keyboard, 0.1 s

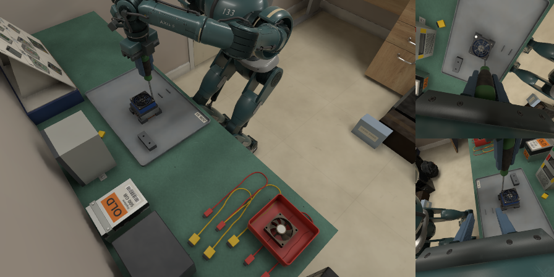R -243 548 845, 46 71 -54, -76 -1 -65, 48. L -207 559 674, -1 100 0, 62 1 79, 29. Base. Camera 778, -1 82 58, 100 1 0

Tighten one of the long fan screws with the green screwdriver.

L> e8 x29
